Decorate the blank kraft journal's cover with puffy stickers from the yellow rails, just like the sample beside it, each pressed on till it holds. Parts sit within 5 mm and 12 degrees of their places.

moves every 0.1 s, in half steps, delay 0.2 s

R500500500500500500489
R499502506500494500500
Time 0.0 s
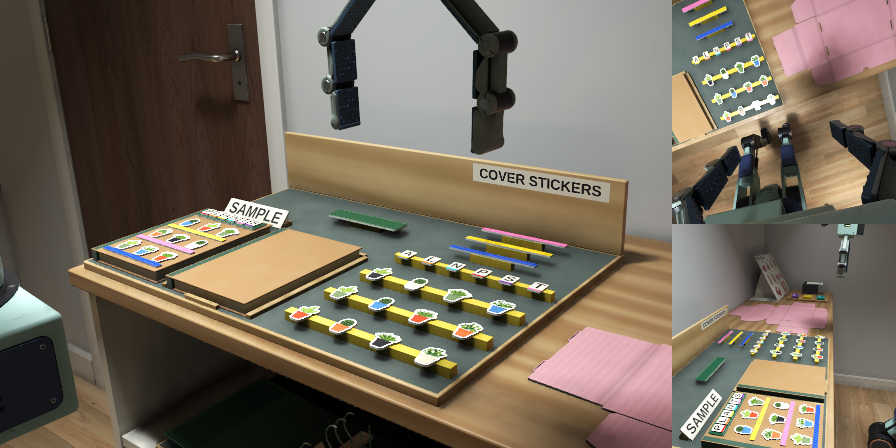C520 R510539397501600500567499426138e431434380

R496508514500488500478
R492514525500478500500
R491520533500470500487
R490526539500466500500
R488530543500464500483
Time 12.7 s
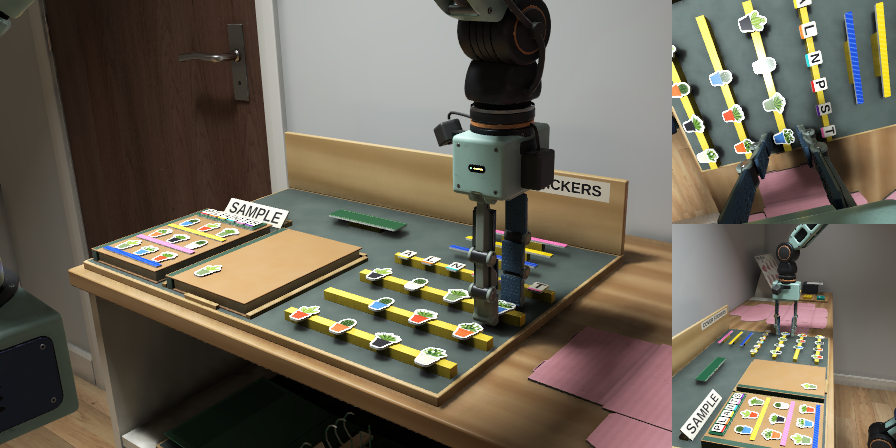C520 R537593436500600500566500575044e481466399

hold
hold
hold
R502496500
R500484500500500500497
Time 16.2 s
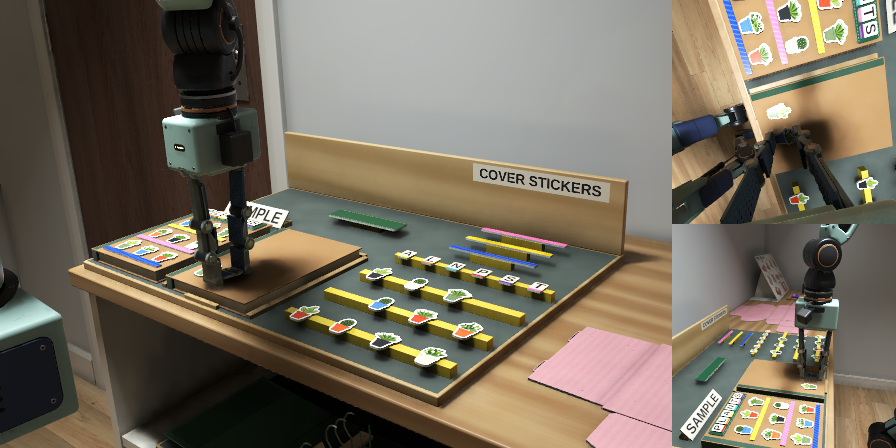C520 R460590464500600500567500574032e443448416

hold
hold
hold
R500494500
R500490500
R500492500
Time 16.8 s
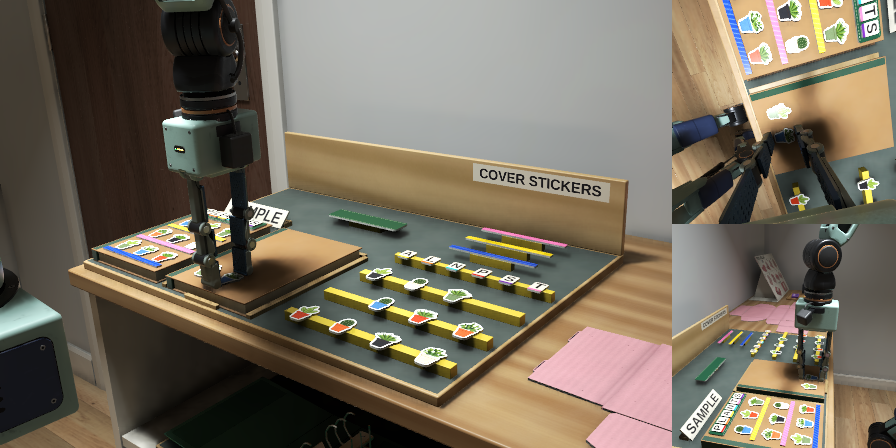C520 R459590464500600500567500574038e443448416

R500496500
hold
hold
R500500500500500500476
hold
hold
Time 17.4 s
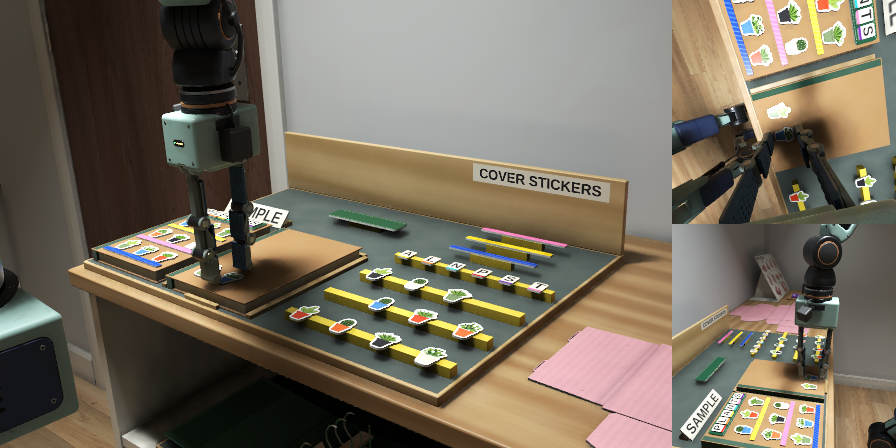C520 R460589464500600500567500574038e443447415

hold
hold
hold
hold
R500506500
R500510500
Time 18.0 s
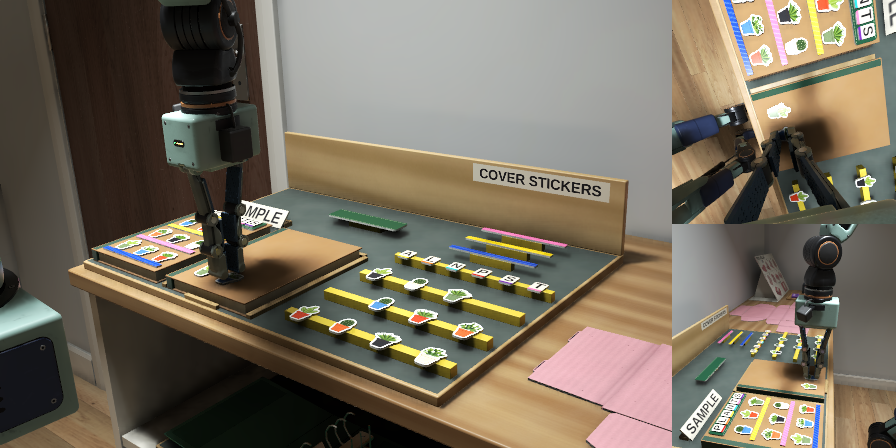C520 R460589464500600500567500574014e443447415

R500512500
R500510500
R500508500
hold
hold
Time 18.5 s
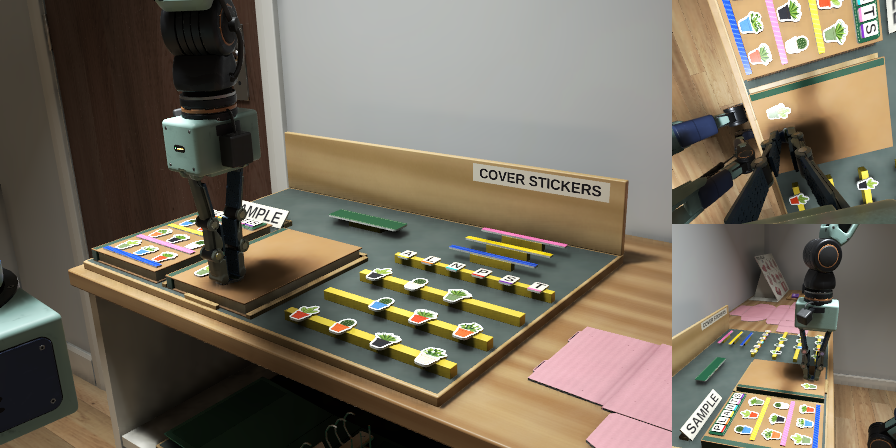C520 R460590464500600500567500574014e443448416

R500502500
R500496500
R500490500
R502484498500500500507
R520486489
R540490478500500500514
R560492466
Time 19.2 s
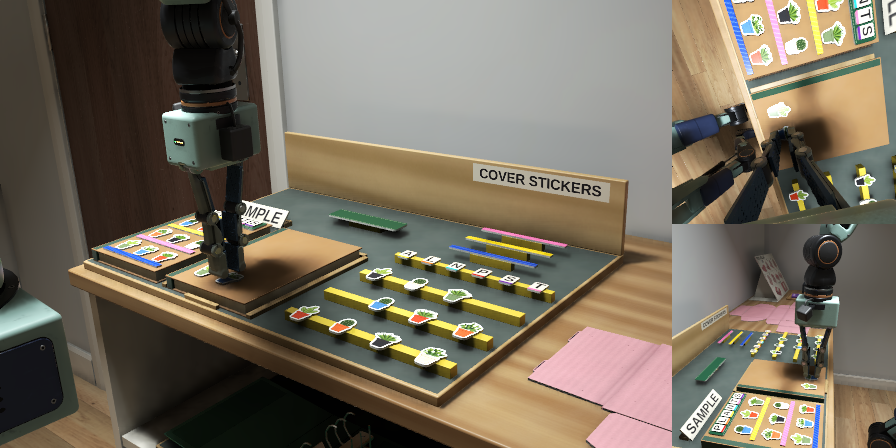C520 R460588464500600500567500574017e443447415

R575492458500500500508
R586494454
R588496450500500500508
R590498449
R590500449
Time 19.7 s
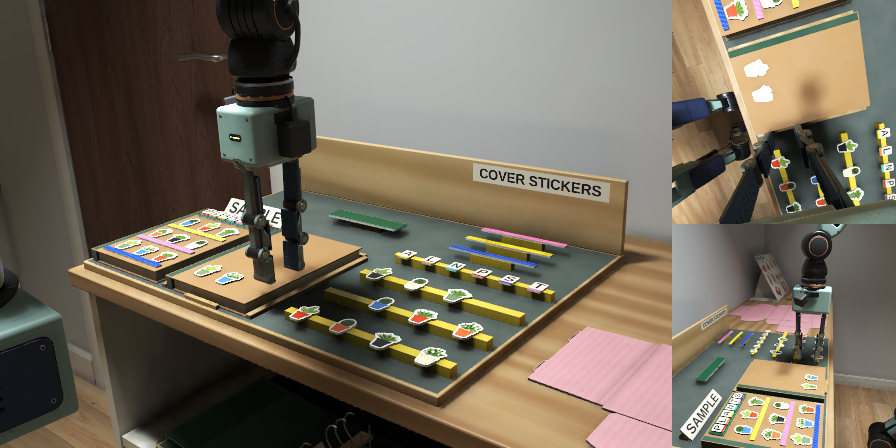C520 R479586453500600500567500574038e449446408

R590504449
R588506450
R586506454
R577506459500498498503
R562508465
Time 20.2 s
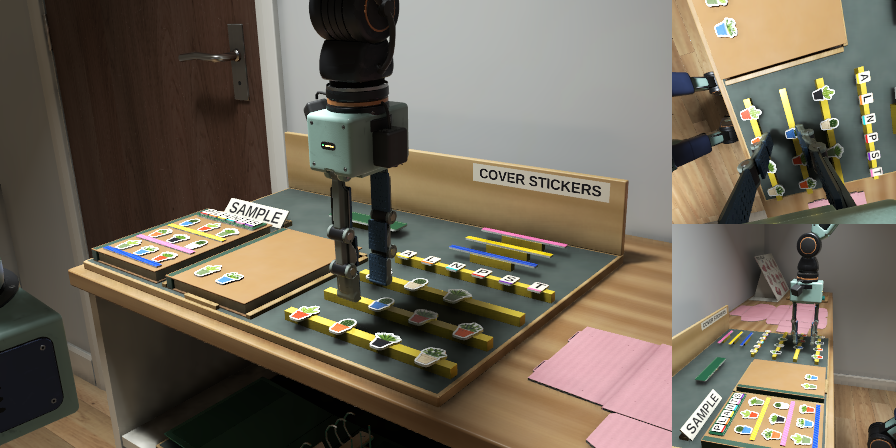C520 R501586441499600500567500574042e461449401

R544508474
R524504487
hold
hold
hold
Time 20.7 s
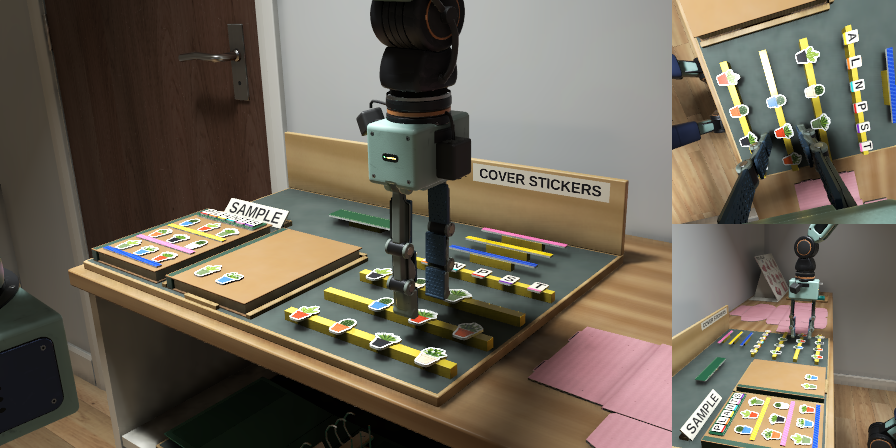C520 R516588433500600500566500575045e468453397

hold
hold
R500512500
R500522502
R500524502
R500518500
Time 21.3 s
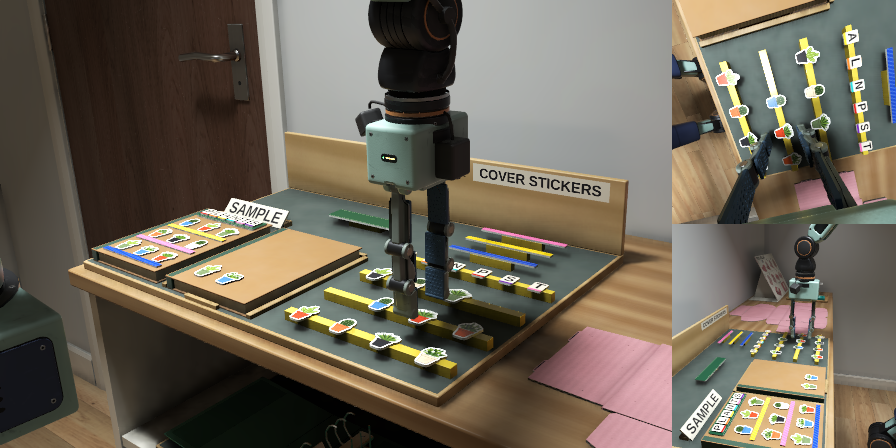C520 R516589433500600500566500575045e468453397

R500512500
R500506500
hold
hold
R500500500500500500485
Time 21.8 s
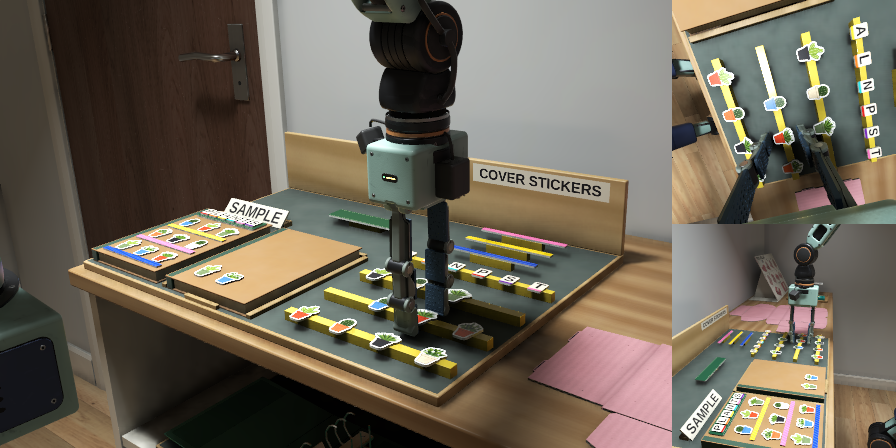C520 R515593433500600500566500575045e471456398

hold
hold
hold
R500496500
R500484500
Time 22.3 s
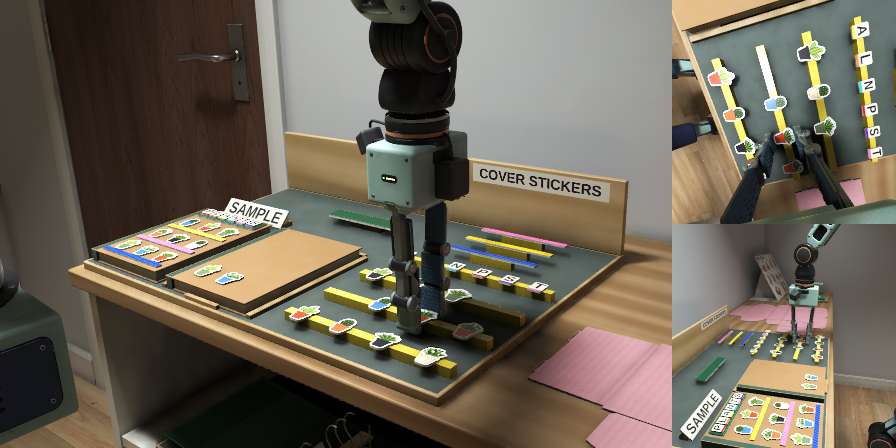C520 R515593433500600500566500575032e471456398

R496472501
R480474509
R461484520
R438488533
R419490541
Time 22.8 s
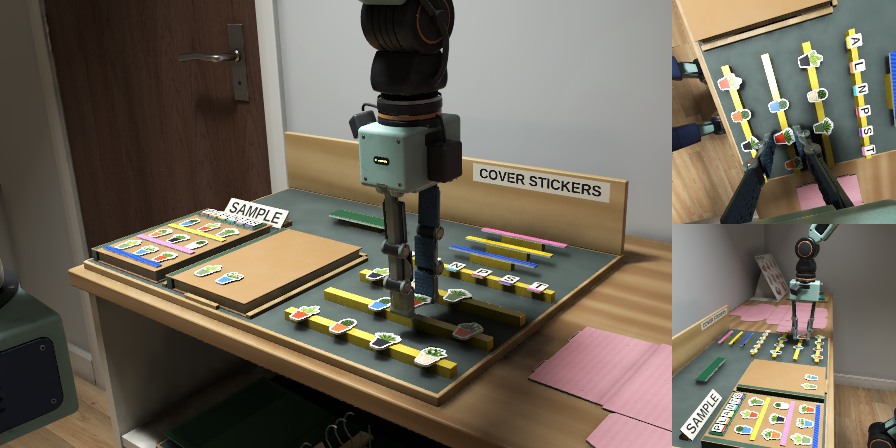C520 R513588434500600500566499575032e467453397

R411492543
R408494545
R406496547500502502500
R408500547
R413504544
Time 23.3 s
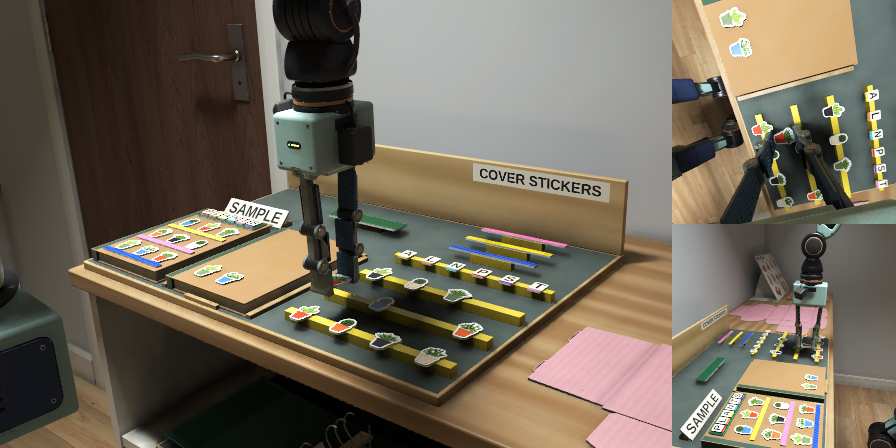C520 R490586446501600500567499575032e456447402

R420506539
R437506531
R454506524
R474504512
hold
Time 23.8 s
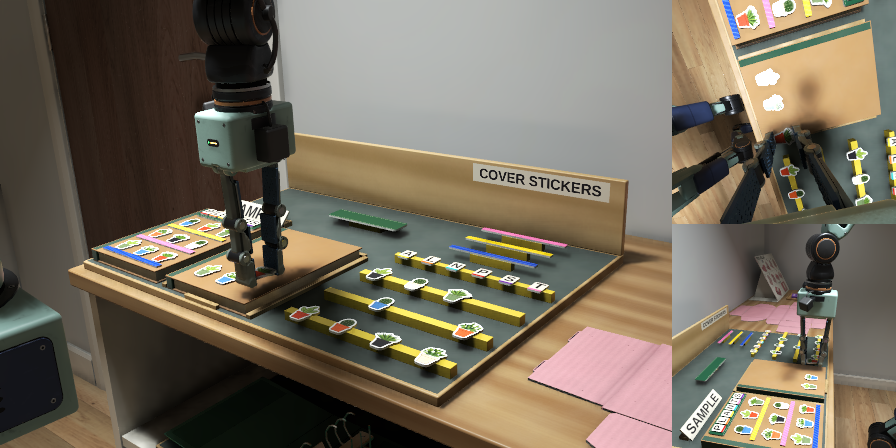C520 R469587456500600500567500574032e447446409

hold
R502500500
hold
hold
R500506500
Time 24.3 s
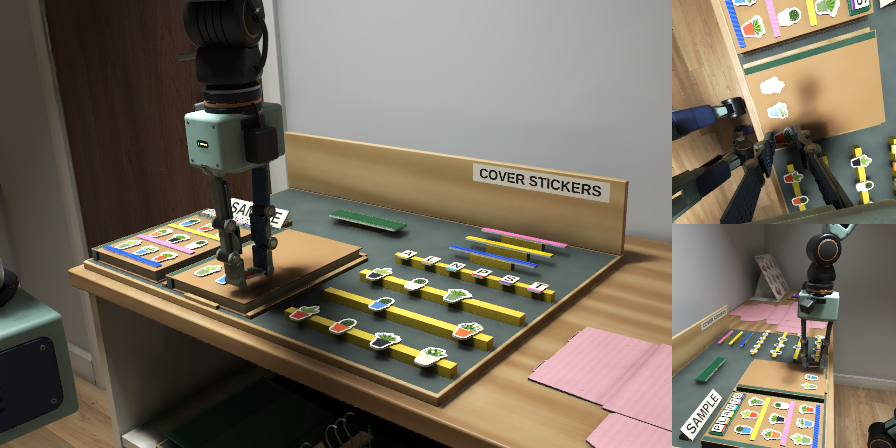C520 R467588457500600500567500574032e446446410

R500512500
R500514500
R500508500
R500504500
R500502500500500500506
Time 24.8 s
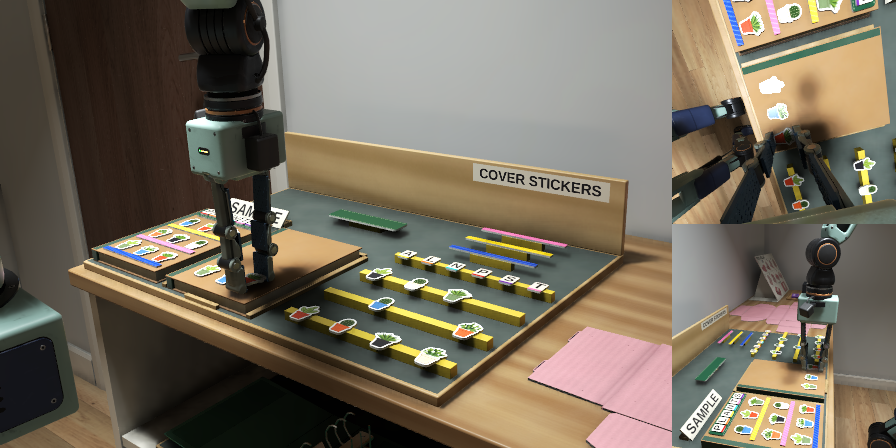C520 R467590457500600500567500574032e447447411

R500502500
hold
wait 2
R500496500
R500490500
hold
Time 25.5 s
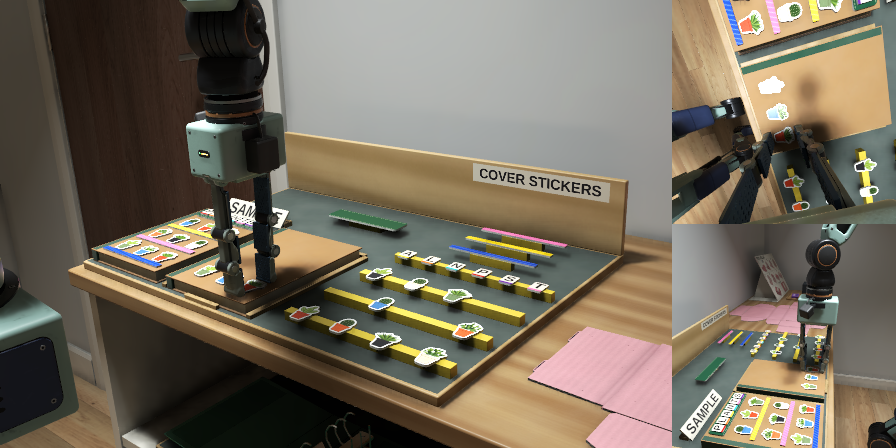C520 R467590457500600500567500574038e448447412

R502496500
R502498500
R500498500500500500476
hold
hold
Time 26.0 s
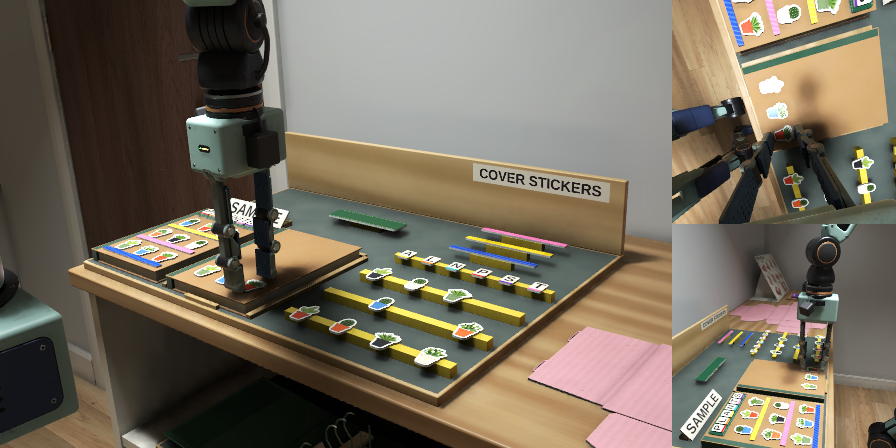C520 R468589457500600500567500574038e447447411

hold
hold
hold
R500502500
R500508500
R500512500
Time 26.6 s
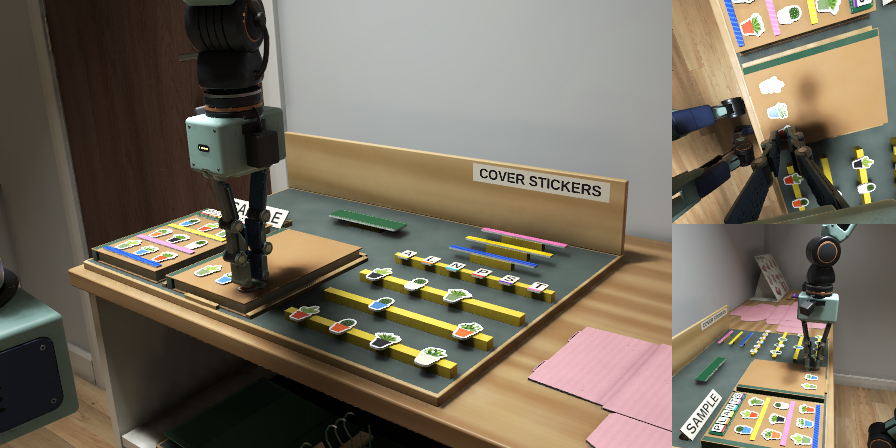C520 R467589457500600500567500574014e447447411

R500512500
R500508500
hold
hold
R500502500
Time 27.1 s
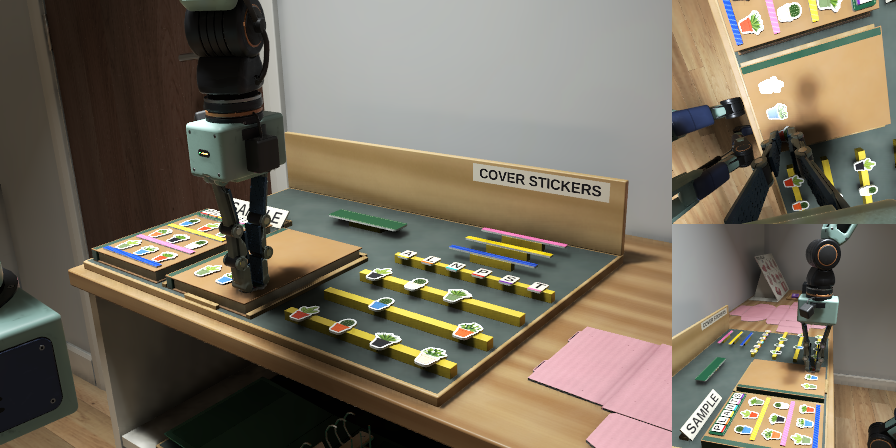C520 R467590457500600500567500574014e448447412

R500496500e492496503
R500490500e488494498
R502486498500500500508e493492491
R520486489
R542490478500500500515
R564492465
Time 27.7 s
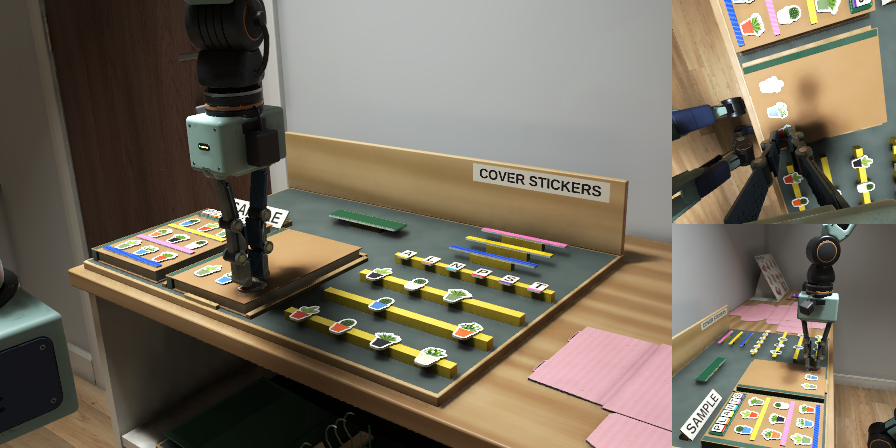C520 R468588457500600500567500574019e446446411

R577494455500500500510
R588494448
R592496449500500500510
R595498447
R595500447500500498503
